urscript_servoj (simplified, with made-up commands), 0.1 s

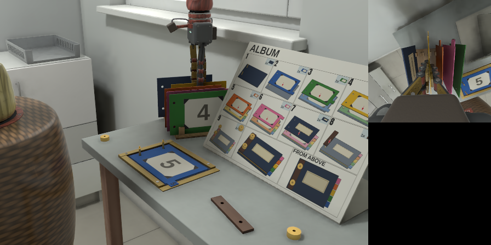R joints -5 26 29 80 -1 46 32, 658 50 126, -1 -2 -100, -44 -90 2, 1. Torso joints 200. Base. Camera -108 -814 452, 59 72 -37, 77 -63 0
servoj([-0.0867, 0.4487, 0.5078, 1.3935, -0.0254, 0.7971, 0.5568])
rq_move(254)
set_torso([0.200])
set_base([0.000, 0.000, 0.0000])

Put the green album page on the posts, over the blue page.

servoj([-0.0852, 0.4542, 0.5062, 1.3878, -0.0248, 0.8014, 0.6333])
rq_move(255)
